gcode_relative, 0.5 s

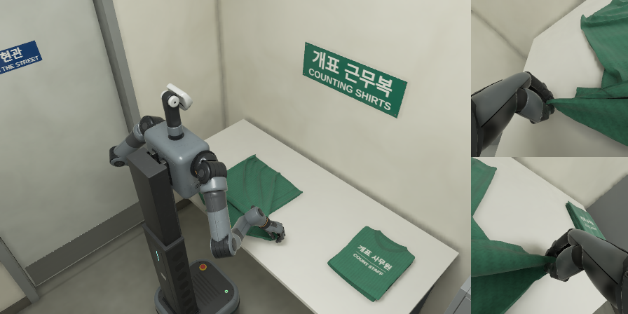R 328 -337 46, -1 -1 -100, 81 -59 -1, 2, tips 15 40 122, 24 58 125, 6 60 125, -13 53 121. L 324 357 49, -1 0 -100, -91 -42 1, 0, tips 16 -44 121, 25 -59 124, 6 -57 122, -13 -56 121. Base. Camera -599 -1172 1668, 48 58 -65, 75 -66 -4

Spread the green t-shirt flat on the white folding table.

T1 G91 G1 X27.7 Y-1.2 Z60.7 A0.5 B0.0 C3.9 S0.0
T2 G91 G1 X32.3 Y-4.1 Z61.3 A0.3 B-0.1 C-2.1 S0.0
